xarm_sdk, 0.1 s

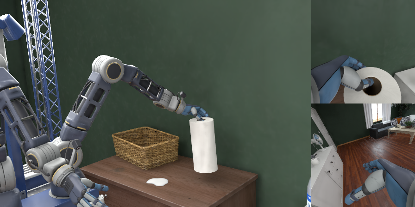R 639 -16 249, 47 71 -53, 77 -62 -16, 81, tips 13 -10 103, 18 89 104, 3 90 105, -11 90 102. L 440 714 277, 77 6 -64, 8 -100 0, 24, tips 13 -20 104, 17 -56 105, 3 -57 105, -10 -58 102. Camera 1367 -532 669, -69 70 -19, 72 69 -7
right.set_servo_cartesian([639.1, -15.8, 248.9, -163.6, -56.6, 37.0])
right.set_gripper_position(850)
right.move_thumb(12.5, -10.3, 103.3)
right.move_index(17.8, 89.0, 104.3)
right.move_middle(3.3, 89.6, 105.3)
right.move_ring(-10.6, 89.9, 102.2)
left.set_servo_cartesian([440.4, 714.5, 277.5, -179.8, -50.4, 4.4])
left.set_gripper_position(252)
left.move_thumb(12.8, -20.1, 103.9)
left.move_index(16.6, -55.9, 104.5)
left.move_middle(3.0, -57.4, 104.5)
left.move_ring(-10.1, -58.4, 102.0)

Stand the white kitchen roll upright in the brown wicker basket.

right.set_servo_cartesian([639.3, -15.7, 248.6, -163.6, -56.6, 37.0])
left.set_servo_cartesian([408.0, 683.5, 283.5, -179.8, -50.4, 3.4])
left.set_gripper_position(94)
left.move_thumb(15.5, -44.9, 95.1)
left.move_index(16.6, -41.9, 100.0)
left.move_middle(3.4, -49.7, 101.8)
left.move_ring(-9.8, -55.1, 101.2)
